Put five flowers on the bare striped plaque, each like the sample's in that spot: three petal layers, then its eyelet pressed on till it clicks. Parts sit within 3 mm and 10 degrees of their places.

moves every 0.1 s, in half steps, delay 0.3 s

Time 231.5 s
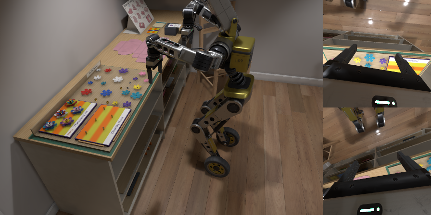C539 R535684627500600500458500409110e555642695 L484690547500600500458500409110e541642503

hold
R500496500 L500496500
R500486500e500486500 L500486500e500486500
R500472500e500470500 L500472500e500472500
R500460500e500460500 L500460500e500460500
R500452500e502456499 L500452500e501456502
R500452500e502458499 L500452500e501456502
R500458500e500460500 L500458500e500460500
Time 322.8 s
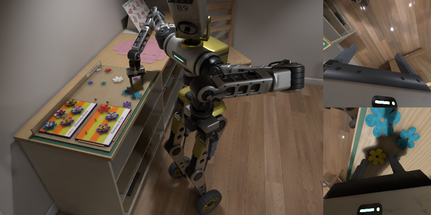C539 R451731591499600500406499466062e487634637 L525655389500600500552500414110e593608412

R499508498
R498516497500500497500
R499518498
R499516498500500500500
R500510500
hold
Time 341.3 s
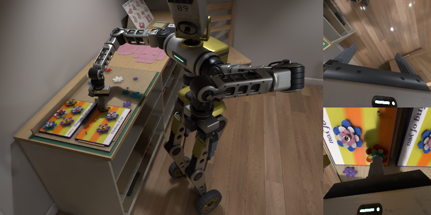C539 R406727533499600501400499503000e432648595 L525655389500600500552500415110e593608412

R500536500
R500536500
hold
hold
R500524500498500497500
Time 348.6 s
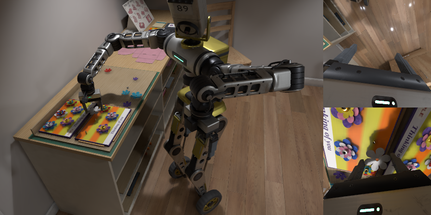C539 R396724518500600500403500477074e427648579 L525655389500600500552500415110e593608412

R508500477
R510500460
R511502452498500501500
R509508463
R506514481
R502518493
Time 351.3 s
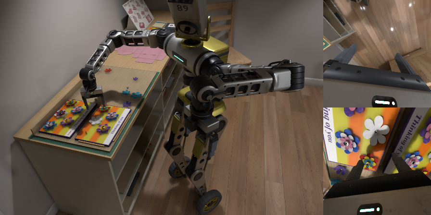C539 R397722533500600500402500478082e431646591 L525655389500600500552500415110e593608412

R494502608500502500490
R494504608
R494504608500500500480
R494502608502502499500
R494502608
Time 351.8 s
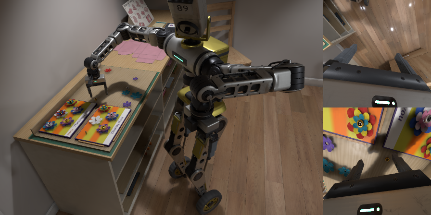C539 R396723563500600500402500479062e442645611 L525655389500600500552500415110e593608412

R494502608
R494504608
R494504608500502500500
R494502608
R494502608
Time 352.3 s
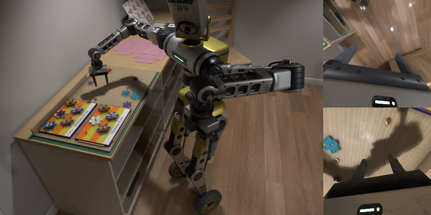C539 R394724593501600500402501480062e453643622 L525655389500600500552500415110e593608412

R494504608
R494504608500502500500
R494504608
R495504606
R494508602503502500500
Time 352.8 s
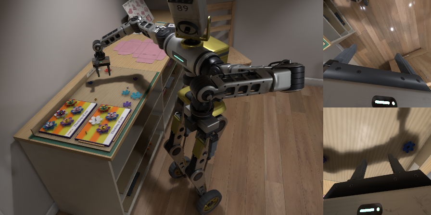C539 R392724620501600499402501482062e458642626 L525655389500600500552500415110e593608412

R496518591
R497526575
R497528550
R497524522
R499514508
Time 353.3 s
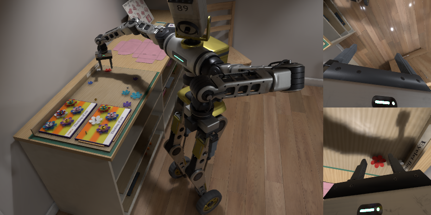C539 R391728645501600500401501483062e453645622 L525655389500600500552500415110e593608412

R500506503
hold
hold
R500506500
R498514501
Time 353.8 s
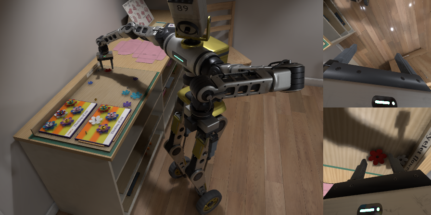C539 R391732649501600500401501483062e450649619 L525655389500600500552500414110e593608412

R498518501
R500518500498500501500
hold
hold
hold
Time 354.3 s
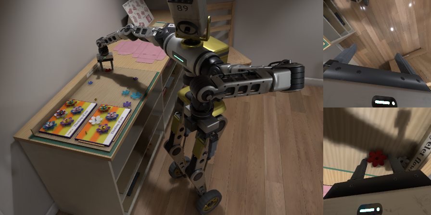C539 R391735649500600500401500483062e449651617 L525655389500600500552500414110e593608412

R500500500500500500497
R500500500500500500496
hold
R500500500500500500497
hold
hold
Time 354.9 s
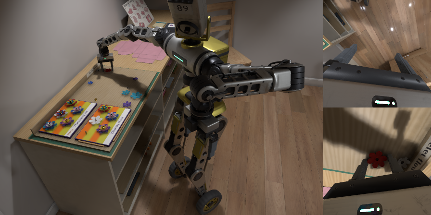C539 R391735649500600500401500483058e449651617 L525655389500600500552500415110e593608412

R500498500
R500492500
R500478500
R500460497
R503454478500502500500
R505458446500506500500
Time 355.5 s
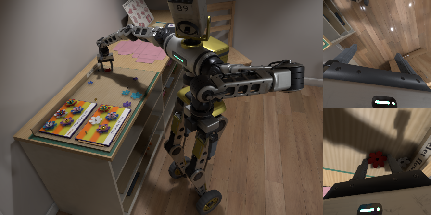C539 R391734649500600500401500483055e450650618 L525655389500600500552500415110e593608412

R505470421500508500500
R506484402500510500500
R508496391500512500500
R508500388500512500500
R508500388499510498500
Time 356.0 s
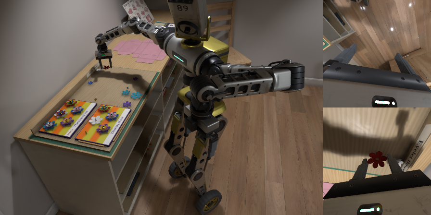C539 R392724636500600500401500488055e459642626 L525655389500600500552500415110e593608412

R508500388499510498500
R508502388499512498500
R510502387500512500500
R508500388498512501500
R510500390497512500500
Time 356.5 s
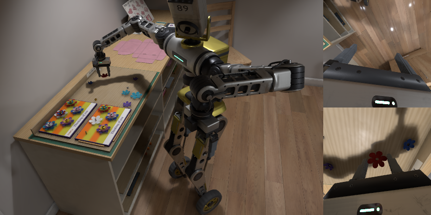C539 R394724605500600500400500498055e457642625 L525655389500600500552500415110e593608412

R510500390499512498500
R508500388500510500500e454508459
R508500388500510500500
R507498390500512500500
R510502390500512500500
